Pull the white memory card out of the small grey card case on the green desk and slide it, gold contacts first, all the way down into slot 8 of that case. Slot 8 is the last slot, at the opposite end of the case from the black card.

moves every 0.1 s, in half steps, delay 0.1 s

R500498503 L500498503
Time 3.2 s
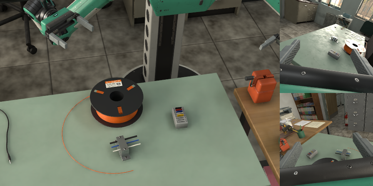C547 R454735533575507434434502425110e416804626 L623756534422507438438486577110e687797646

R513508494504498499500
R531522480514496498494
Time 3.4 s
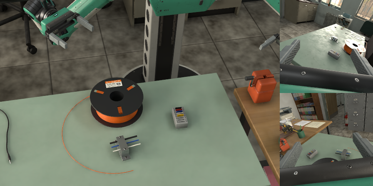C547 R454735532575507434434502425110e416804626 L623756534422507438438486577110e687797646

R555538466524494497500
R573548458531492496497
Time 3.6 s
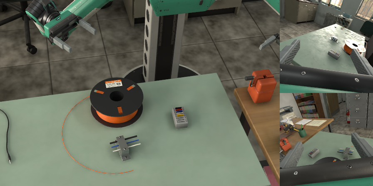C547 R458738529576511436435507424104e415803626 L623756534422507438438486577110e687797646

R583552457533492497500
R588550460534494499496
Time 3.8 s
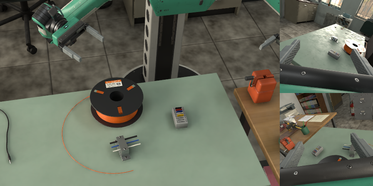C547 R466743525578517440438517424101e413800624 L623756534422507438438486577110e687797646

R591548466534496502500
R592544470534496504497
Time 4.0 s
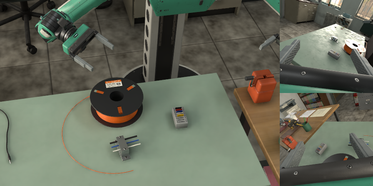C547 R476749520579524444439527425097e409795621 L623756534422507438438486577110e687797646

R592542476532496506500
R590540480531498507496
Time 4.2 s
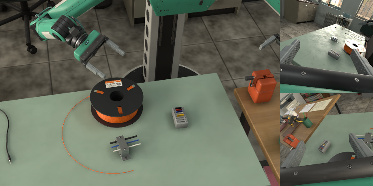C547 R486754517580532449440535428094e406789616 L623756534422507438438486577110e687797646

R590540483528498510500e492442423
R588538487528500513497e514464414
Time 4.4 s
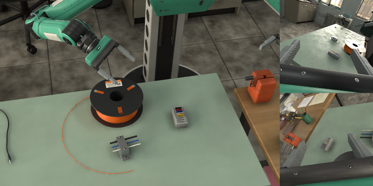C547 R495758515579539453439541432090e403781609 L623756534422507438438486577110e687797646

R587536491526502514500e532490411
R585532495522504515496e548508410
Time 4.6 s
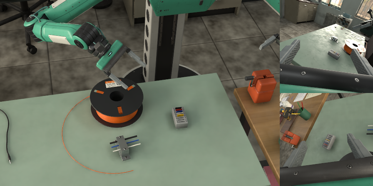C547 R504762513577547458437544436087e404777600 L623756534422507438438486577110e687797646

R581532500520504517500
R578532502519506518497
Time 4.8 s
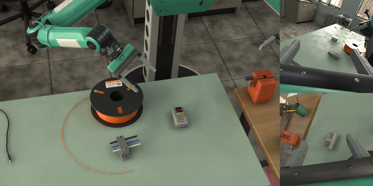C547 R513766512574555460434546440083e409778591 L623756534422507438438486577110e687797646

R572532502516508518500
R568532503513510520496
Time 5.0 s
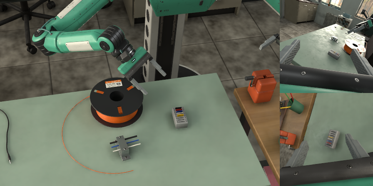C547 R521770512569562463430545445080e415780583 L623756534422507438438486577110e688797646

R562534506512510522500
R556534505509512522497
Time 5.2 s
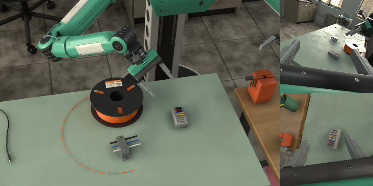C547 R528774512563569463424542450076e422781576 L623756534422507438438486577110e688797646

R549534507506514522500
R544534506503514521497
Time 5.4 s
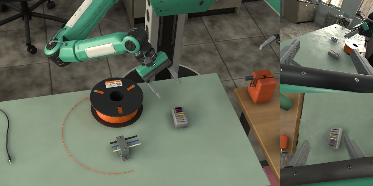C547 R534777513555575463419538455073e429782570 L623756534422507438438486577110e688797646

R538536506500516521500
R532536503499518520500
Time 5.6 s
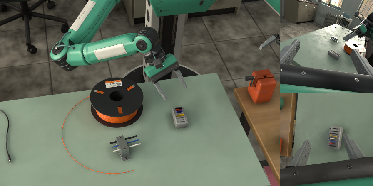C547 R538781513547579461414532460070e435783565 L623756534422507438438486577110e688797646

R527536503496518520500
R520536501492518521500
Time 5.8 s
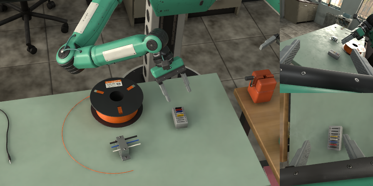C547 R541785513539582458410525465070e441784562 L623756534422507438438486577110e688797646

R513536499489518521500
R509536498486520518500
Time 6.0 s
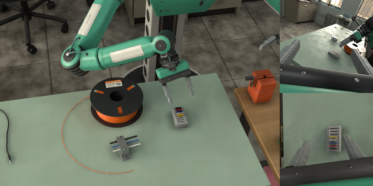C547 R544789513530583453406517471070e446785560 L623756534422507438438486577110e688797646

R504534496485520516500
R499532496484518515500e520504495
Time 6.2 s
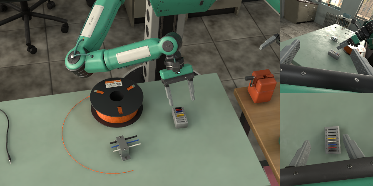C547 R544793513521582447403510477070e449786558 L623756534422507438438486577110e688797646

R496526496485514511500e507492493
R496518496488510508500e500488492
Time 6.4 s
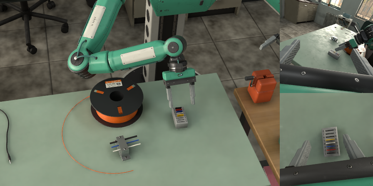C547 R544797512513580441402503483070e452787558 L623756534422507438438486577110e688797647

R496510498493506504500e499490493
R497502500
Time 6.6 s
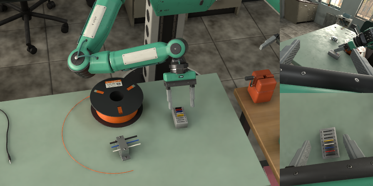C547 R544798511509578438401500486070e452786557 L623756534422507438438486577110e687797647

hold
hold
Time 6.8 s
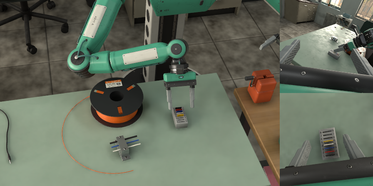C547 R544799511509577437401500486070e451785557 L623756534422507438438486577110e687797647

hold
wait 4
R497512500500500500480e494490497
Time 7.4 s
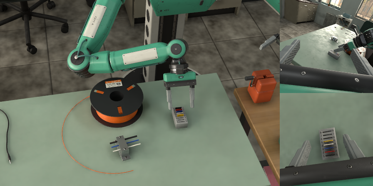C547 R544799511509577437401500486070e451785557 L623756534422507438438486577110e687797647

R496524498499500501465e487482495
R496530498e490490498 L499498501
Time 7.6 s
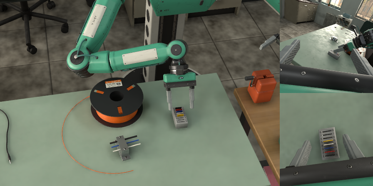C547 R544801511509577437401500486058e451784556 L623756534422507438438486577110e687797647

R497528500500500500500e496502504
R499520501
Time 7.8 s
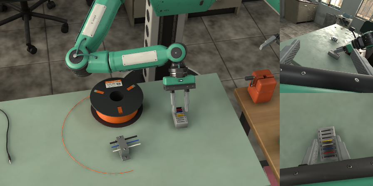C547 R544804511508577437401499486035e450783556 L623756534422507438438486577110e688797647

hold
hold
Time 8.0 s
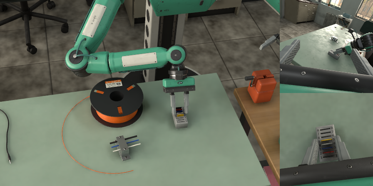C547 R544806511508577437401500486035e449784557 L623756534422507438438486577110e688797647

R499496501500500500465
hold
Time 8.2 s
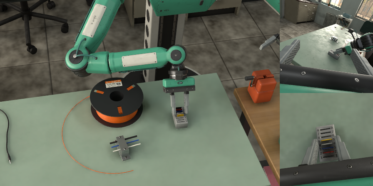C547 R544806511508577437401500486035e449784557 L623756534422507438438486577110e688797647

hold
hold
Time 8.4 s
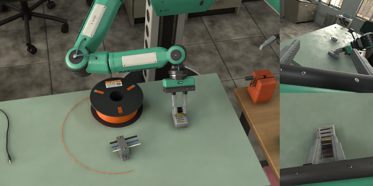C547 R544805511508577437401499486023e449784557 L623756534422507438438486577110e687797647

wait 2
R499492501
R499486501
R499476501
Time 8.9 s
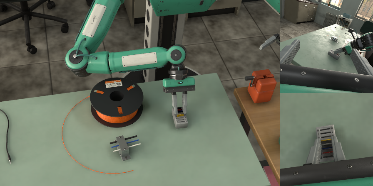C547 R544805511508577437401499486023e449783557 L623756534422507438438486577110e687797647

R499470501
R499466501
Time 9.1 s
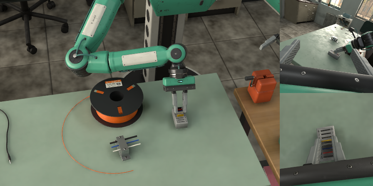C547 R544803511508577437401500486023e449783556 L623756534422507438438486577110e687797647

R500466500
R500470492
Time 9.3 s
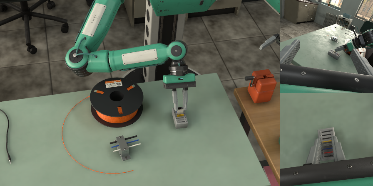C547 R544800511508577437401500486023e450781555 L623756534422507438438486577110e687797647

R502480482
R503490470
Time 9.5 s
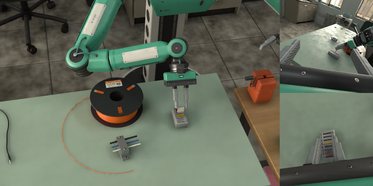C547 R544796510508577437401500486023e451780554 L623756534422507438438486577110e687797647

R503496465
R503504470
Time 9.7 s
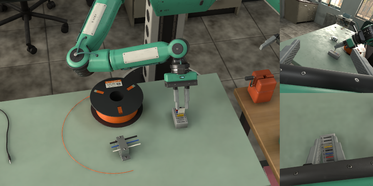C547 R544795507508577437401499486023e451779553 L623756534422507438438486577110e687797647

R501510480
R499514490
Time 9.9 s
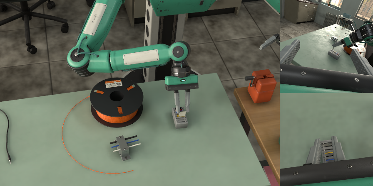C547 R545796503508577437401499486023e452779553 L623756534422507438438486577110e687797647

R500514497
hold
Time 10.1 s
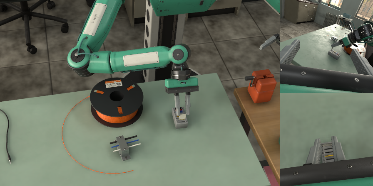C547 R545797502508577437401499486023e452779553 L623756534422507438438486577110e688797647

R499502501
hold
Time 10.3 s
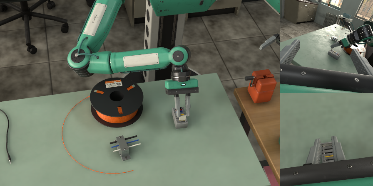C547 R545799502508577437401500486023e452780553 L623756534422507438438486577110e688797647

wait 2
R498502504
R498504504
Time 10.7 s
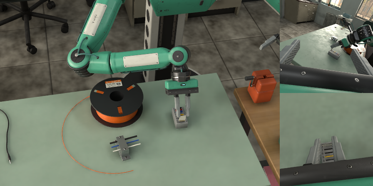C547 R545799502508577437401500486023e452780553 L623756534422507438438486577110e688797647

R499504501
R499504501
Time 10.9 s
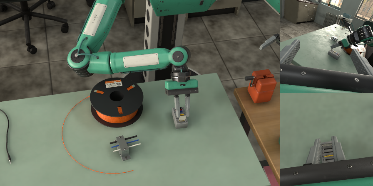C547 R545799502508577437401500486023e452780554 L623756534422507438438486577110e688797647

R499504501
hold
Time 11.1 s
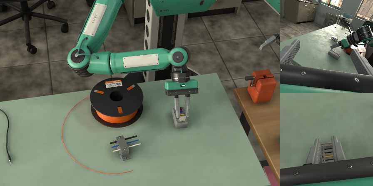C547 R545800502508577437401499486023e452780554 L623756534422507438438486577110e688797647

R499500501
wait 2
R499506501
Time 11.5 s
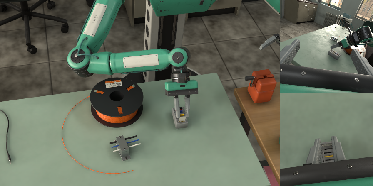C547 R545800502508577437401499486023e452781554 L623756534422507438438486577110e687797647

R499514501
R499520501
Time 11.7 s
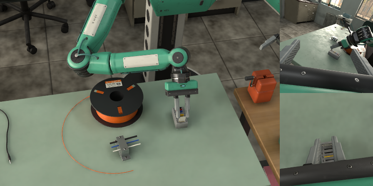C547 R545801502508577437401499486023e452781554 L623756534422507438438486577110e687797647

R499520501
R499516501
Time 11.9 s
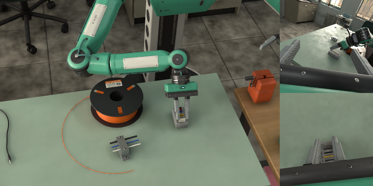C547 R545803502508577437401499486023e452782555 L623756534422507438438486577110e687797647

R499510501
hold
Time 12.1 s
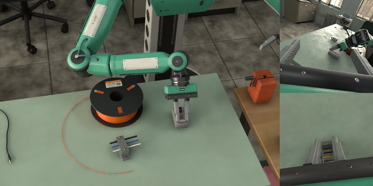C547 R545805502508577437401499486023e451783555 L623756534422507438438486577110e688797647

hold
R500500503500500500517
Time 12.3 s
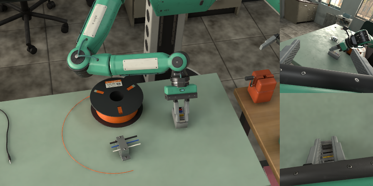C547 R545805502508577437401500486023e451783555 L623756534422507438438486577110e688797647

hold
hold
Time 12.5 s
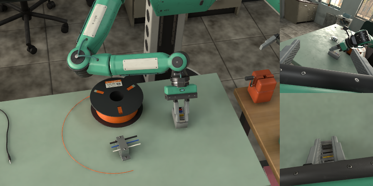C547 R545806502508577437401499486029e451783555 L623756534422507438438486577110e687797647

hold
R499496501500500500507
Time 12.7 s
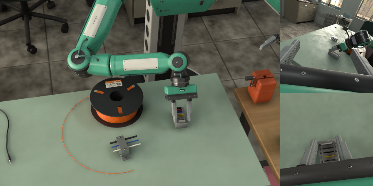C547 R545806502508577437401499486040e451783555 L623756534422507438438486577110e687797647

R497480503
R497460506500500500513
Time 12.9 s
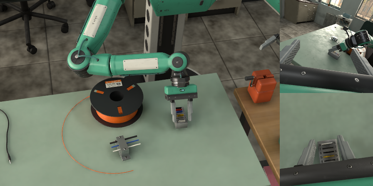C547 R545806502508577437401499486047e451783555 L623756534422507438438486577110e687797647

R498436513
R498420521500500500510
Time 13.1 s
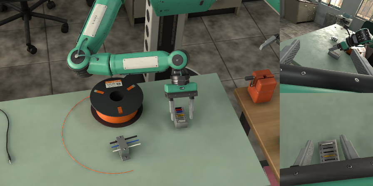C547 R545802502508577437401499486060e452782554 L623756534422507438438486577110e687797647

R494416535e497450476
R492424542e487426471
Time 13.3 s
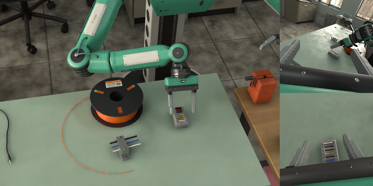C547 R545794504508577437401499486070e452779553 L623756534422507438438486577110e687797647

R492440542e484424474
R491460535e492454485
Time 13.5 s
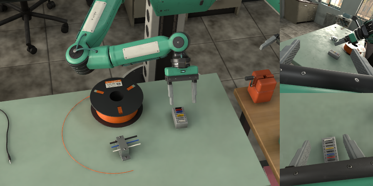C547 R544786509509577437401500486070e451771550 L623756534422507438438486577110e687797647

R495480521e497482494
hold
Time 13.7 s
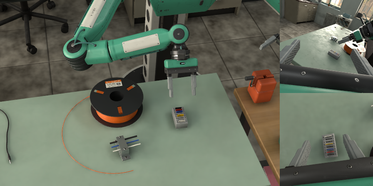C547 R543781512508577437401500486070e450766548 L623756534422507438438486577110e687797647

hold
hold
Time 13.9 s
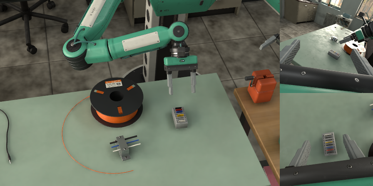C547 R543781513508577437401500486070e450765548 L623756534422507438438486577110e687797647

hold
hold
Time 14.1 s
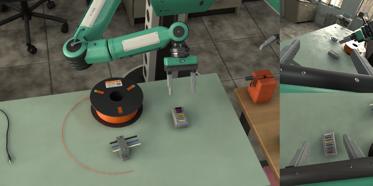C547 R543781513508577437401500486070e450765548 L623756534422507438438486577110e688797647

R499498501
hold
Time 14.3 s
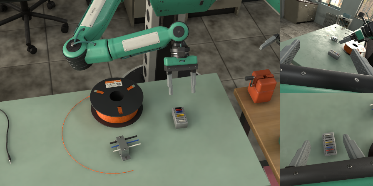C547 R543781513508577437401499486070e450765548 L623756534422507438438486577110e688797647

hold
hold
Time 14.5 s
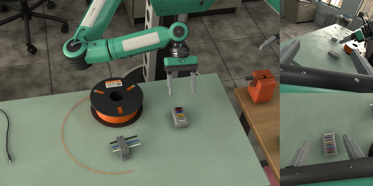C547 R543781513508577437401499486070e450765548 L623756534422507438438486577110e688797647

hold
hold
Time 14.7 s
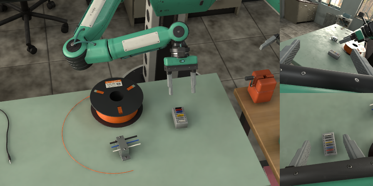C547 R543781513508577437401499486070e450765548 L623756534422507438438486577110e688797647

done
